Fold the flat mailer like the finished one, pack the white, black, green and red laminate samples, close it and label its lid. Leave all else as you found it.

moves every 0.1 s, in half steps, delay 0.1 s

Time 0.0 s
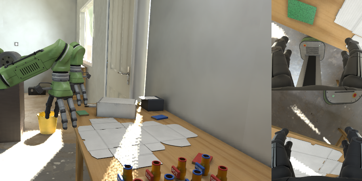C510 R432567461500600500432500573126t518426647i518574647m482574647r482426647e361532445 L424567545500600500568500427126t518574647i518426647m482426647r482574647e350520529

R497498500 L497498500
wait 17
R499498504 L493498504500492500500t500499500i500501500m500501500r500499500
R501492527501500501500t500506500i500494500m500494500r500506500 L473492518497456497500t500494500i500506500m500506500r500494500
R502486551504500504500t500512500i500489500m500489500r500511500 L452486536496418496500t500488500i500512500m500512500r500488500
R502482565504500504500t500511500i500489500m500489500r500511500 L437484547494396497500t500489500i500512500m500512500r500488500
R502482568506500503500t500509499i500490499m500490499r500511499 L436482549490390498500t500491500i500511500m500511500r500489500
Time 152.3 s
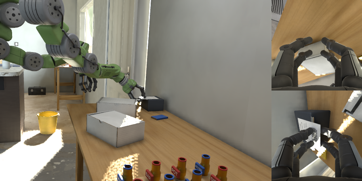C510 R514571612572564526439577479011t518487647i518514647m482515646r482486647e439517525 L433562596522597488550500587020t518518647i518482647m482482647r482518647e365520552

R503486497t500505500i500495500m500496500r500505500
R504486499t500505500i500495500m500496500r500505500
R501490499t500505500i500495500m500496500r500505500
R500492497t500505500i500495500m500496500r500505500
R499494496t500501500i500495500m500496500r500504500
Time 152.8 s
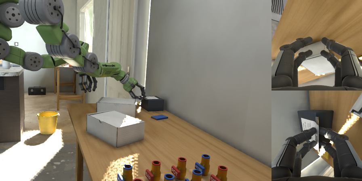C510 R514569612572564526439577479000t518493647i518508647m482509646r482493647e440516525 L433562596522597488550500587020t518518647i518482647m482482647r482518647e365520552

R500492497m500496500r500501499
R500482497t500504498i500495498m500497499r500504498
R500470497t500510495i500490494m500491495r500512494 L506498500500502500500
R501452499t500515493i500483491m500484492r500519491 L537494512500508500500
R501438499t500516492i500480489m500482490r500521489 L570490523500516500500
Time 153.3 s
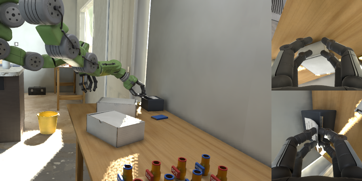C510 R515563612572564526439577479000t518495646i518506647m482507646r482495646e440516524 L436561597522597487552500586020t518518647i518482647m482482647r482518647e368520554

R504426499t500514493r500519490 L590486529500520500500
R501428496500498500500 L594488531500522500500
R487430481500492500500 L594486531501522499500
R468438461500486500500 L592486531501522496500
R448460439500478500500 L590484529501522496500
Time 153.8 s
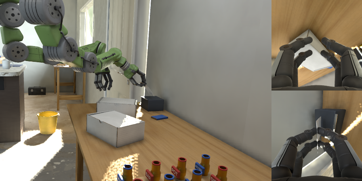C510 R512546609571564530441577476000t518495646i518506647m482507646r482496646e438518519 L460559606518597482567501574020t518518647i518482647m482482647r482518647e388510569

R436478426500472500500 L583486525501520499500
R433492420499470499500 L555490516501512499500
R433494423499470499500
R433498423500470500500
R436496429500472500500
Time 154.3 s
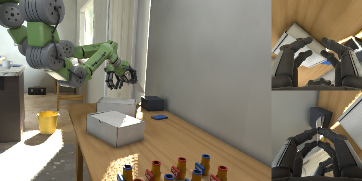C510 R497542592562564546448577462000t518495646i518506647m482507646r482496646e430530500 L471558610517597481574501567020t518518647i518482647m482482647r482518647e399502575

R459498453499482501500
R485500481499492501500 L499498499
hold
hold
hold
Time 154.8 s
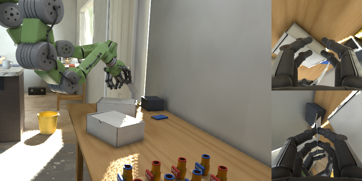C510 R490542585556564552452576457000t518495646i518506647m482507646r482496646e426535488 L471558610517597481574500568020t518518647i518482647m482482647r482518647e399503575

hold
R494496497 L496496496
R494496497 L496496496
L497496497
hold
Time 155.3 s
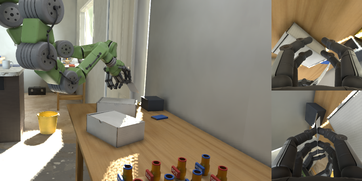C510 R490542585556564552453577457000t518495646i518506647m482507646r482496646e426534488 L471557610517597481574500568020t518518647i518482647m482482647r482518647e399503575

hold
hold
L497498497 B498499500
B493495500
B485488500
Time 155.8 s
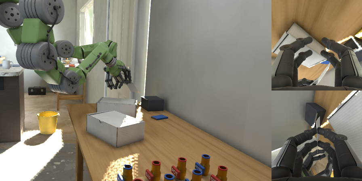C510 R490542584556565552452576456000t518495646i518506647m482507646r482496646e425535487 L471557609517597481574500568020t518518647i518482647m482482647r482518647e398503573

B477481500
B469475499
B462470499
B455465499
B451461499
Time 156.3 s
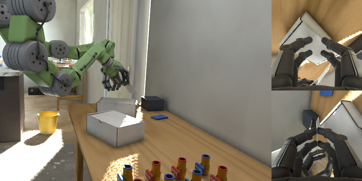C510 R486542562556564552452577457000t518495646i518506647m482507646r482496646e422535465 L468557587517597481574500567020t518518647i518482647m482482647r482518647e395503552

B448458499
B446456499
Rt500513494i500479489m500481490r500517491 B444455499
B444456499
B445457499
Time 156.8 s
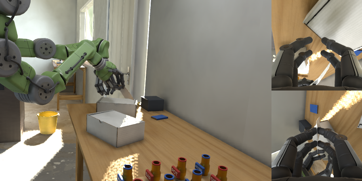C510 R481542526557564552452576457000t518495646i518506647m482507646r482496646e416535430 L462557551517597481574500567020t518518647i518482647m482482647r482518647e390503516

B448459499
B452462499
B457466499
B463471500
B470476500
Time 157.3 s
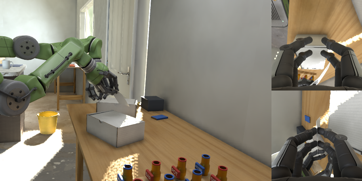C510 R476542495557564552452577457000t518495646i518506647m482507646r482496646e411534400 L458557520517597481574500567020t518518647i518482647m482482647r482518647e385503486

B477482500
B485488499
hold
hold
hold
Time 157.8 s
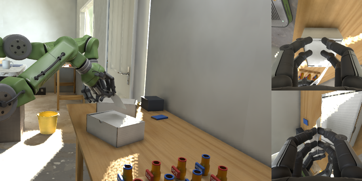C510 R475542486557564552452577457000t518495646i518506647m482507646r482496646e410534391 L456557511517597481574500567020t518518647i518482647m482482647r482518647e384503478

hold
hold
hold
hold
hold
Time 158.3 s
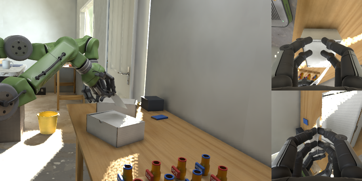C510 R475542487557564551452577457000t518495646i518506647m482507646r482496646e410535391 L456557512517597481574500567020t518518647i518482647m482482647r482518647e384503478

hold
hold
hold
R504528501 L506536503
R511554503 L511572506
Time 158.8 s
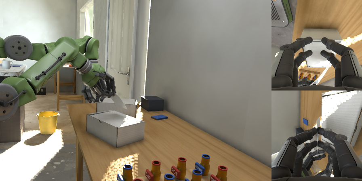C510 R475544487557564551452576457000t518495646i518506647m482507646r482496646e410535391 L457559512517597481574500567020t518518647i518482647m482482647r482518647e384503478

R510558502 L508578503
R501542499 L504556501501498499500
R489536489 L499528499
R479540481
R480544483 L497520497
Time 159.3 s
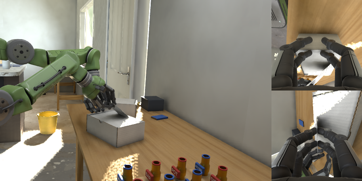C510 R474556485557564551452577457000t518495646i518506647m482507646r482496646e408539386 L458569513519596481574499567020t518518647i518482647m482482646r482518646e385507479

R486544486 Lm500501501r500501501
R490538490 Lm500501502
R494530494497498503500t500510495i500484492m500486493r500513494
R504518501484500515500t500503499i500494498m500495498r500504499 Lr500502502
R510506507470500532500t500499500i500501500m500501500r500499500
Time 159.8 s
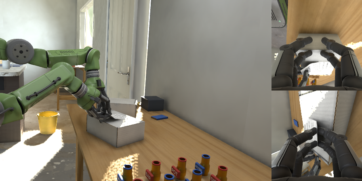C510 R472565483554569549449573454000t518495647i518507647m482507646r482495646e407540385 L458569513519596480574499567020t518518647i518482647m482482646r482518646e386506479

R514498511463500542500t500499500i500501500m500501500
R514498511461500543500t500498500i500502500m500502500r500498500
R513502510461500543500t500498499i500503500r500498499
R514506511460500545500t500494500i500507501m500506500r500494500 Lr500503502
R514508511460500545500t500487499i500515501m500511500r500489500
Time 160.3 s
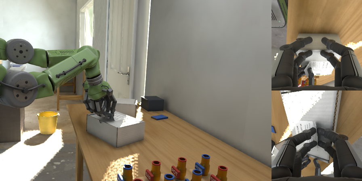C510 R474566485527593524431536437000t518492647i518506645m482509646r482493646e419528403 L458569513519596480574499567020t518518647i518482647m482482646r482517646e386506479

R514510511461500543500t500483500i500524502m500516501r500484501 Lm500501502
R511514509466500536500t500483500i500531501m500519500r500482500
R511512509473500529500t500484500i500531498m500520500r500481500 Lm500502502
R507508507477500525500t500489500i500527497m500517499r500486500
R500508500483500520500t500490501i500524498m500509500r500486501 Lr500505501
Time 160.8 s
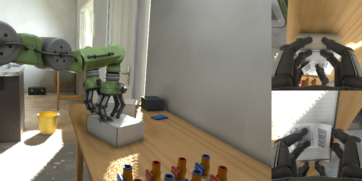C510 R476567488493600494426491433044t518473645i518533645m482536646r482474645e438500427 L458569513519596480574500567020t518518647i518482647m482481647r482516647e385506479

R493512493491500511500t500488502i500522498m500501500r500486502
R492518489t500491501i500511500m500497500r500485502 Lr500505501
R493518490i500491502r500489501
R493518490t500504500m500494499r500506500
R493518490t500508499i500486501m500492499r500510499 Lm500500501
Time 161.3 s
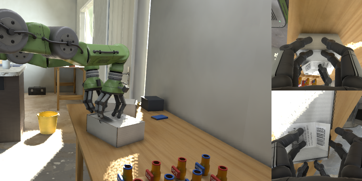C510 R475567487490599491427487433066t519462646i518544646m482536646r482463646e440497428 L458569513519596480574499567020t518518647i518482647m482483647r482519647e386506479

R493518490t500510499i500490500m500492499r500512499
R490516487t500511499i500491500m500492499r500509499 Lm500500501
R478516477t500512499i500492500m500492499r500507499
R461516463497500503500t500512499r500503500
R454514456499500501500t500502500m500500501r500498500
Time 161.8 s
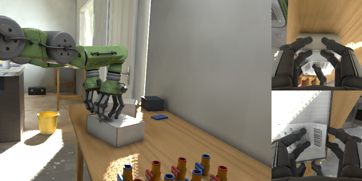C510 R472568483491599491427487433042t518473645i518531646m482524645r482477645e436503424 L458569513518596480574500567020t518518647i518482647m482482646r482518646e385506479

R454512456t500497501i500499500m500504501r500494501
R480510480499500501500t500491502i500505501m500511502r500488502
R521510516500500500500t500490502i500506501m500511501r500489502
R550510543500500500500t500489502r500491501
R562510554501500499500t500489502r500490501
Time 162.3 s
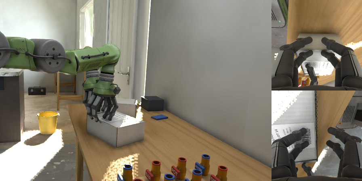C510 R471567482492599492427489433050t518469646i518535647m482535646r482470646e435504423 L458569513519596481574499567020t518518647i518482647m482483646r482519646e385507479

R557512550503500497500t500488502r500490501 Lm500499502
R552514542506500494500t500488502r500490501
R545516534507500493500m500499500 Lr500503502
R531502523507500493500t500483501i500506500m500505500r500486501 Lm500499502
R514484509507500493500t500476500i500511500m500510500r500480500e493534490 Lr500502502
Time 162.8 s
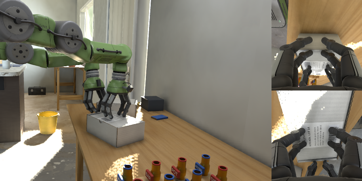C510 R482567493497600497426495433062t518459647i518536647m482536646r482461646e443492432 L458569513519596480574499567020t518518647i518482647m482482647r482518647e386506479

R500464500509500492500t500487499r500482500 L497516497t501502500i500498500m500497502r500505502
R482442484511500489500t500501499r500496500 L494490497t501508499i500492500m500491501r500513501
R469430469513500485500t500508500r500505500 L489458497t500510500i500490500m500487501r500518501
R474428447511500486500 L476430501r500514500
R488432428510500487500r500505500 L456420507m500496499r500503499
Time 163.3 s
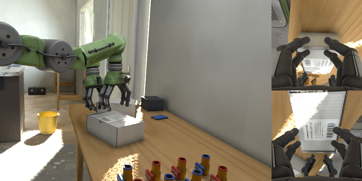C510 R480553489507600507426510433078t518452647i518546647m482545646r482452647e434508420 L457562514518597481574500567038t518527647i518474647m482471648r482532648e384505478

R512448415506500492500 L442426509t500501500m500501499r500497499
R535468410t500501500 L439432512r500496499
R549480410 L456454509
R552486410499500501500 L479480507
R537490435 Lr500499500
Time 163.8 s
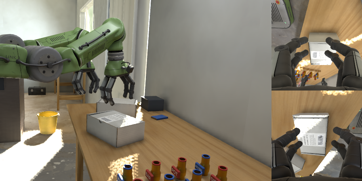C510 R487545469511599510427515433076t518454647i518546647m482546646r482454647e433511409 L445548516518597481574499568040t518528647i518472647m482471647r482529647e377502478

R516494468
hold
hold
hold
hold
